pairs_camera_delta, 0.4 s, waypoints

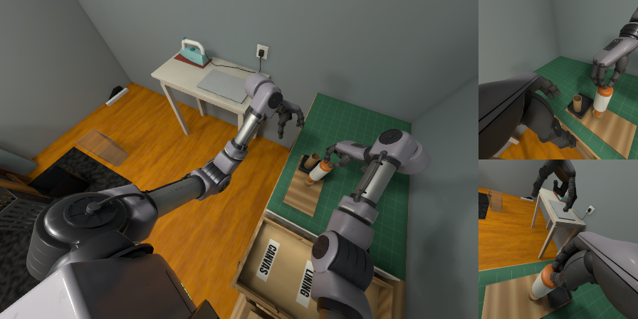R 352 13 620, -17 52 84, -37 -82 44, 8, tips 15 37 124, 21 57 125, 5 63 125, -11 40 66, -27 38 59. L 200 -115 622, 23 74 63, -83 49 -26, 85, tips 15 3 125, 25 -97 126, 5 -96 126, -11 -40 66, -27 -37 59. Base. Camera 798, 0 -47 -88

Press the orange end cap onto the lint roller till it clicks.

R: position x=+0 y=+1 z=+3 rotation rx=+0.2 ry=+0.0 rz=-0.1 grip=-5 thumb thumb_x=+0 thumb_y=+5 thumb_z=-1 index index_x=+0 index_y=-1 index_z=+0 middle middle_x=+0 middle_y=-4 middle_z=-1 ring ring_x=+0 ring_y=+0 ring_z=+0 little little_x=+0 little_y=+0 little_z=+0 | L: position x=+0 y=+0 z=+0 grip=+1 thumb thumb_x=+0 thumb_y=+1 thumb_z=+0 index index_x=+0 index_y=+1 index_z=+0 middle middle_x=+0 middle_y=+0 middle_z=+0 ring ring_x=+0 ring_y=+0 ring_z=+0 little little_x=+0 little_y=+0 little_z=+0 | base forward=+0 left=+0 turn_left=+0.0
